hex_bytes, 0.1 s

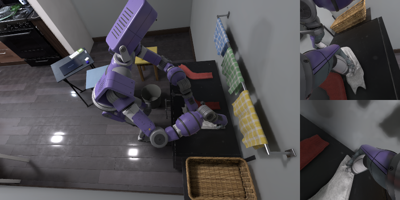R 304 930 355, 1 100 0, 100 -1 -4, 0, tips 16 39 125, 22 52 126, 7 51 126, -12 47 122. L 142 931 449, 0 100 0, -49 0 87, 0, tips 16 -38 125, 22 -51 126, 5 -48 125, -13 -47 122. Base. Camera 1750, -13 84 52, 99 15 0

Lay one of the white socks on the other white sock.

7FE818801800800800FFF7E06BA87980F9018417FE8B58267FF88580680180C7FF800800800FEC7E693987380D70A8417FE7468207FF77B806800800800
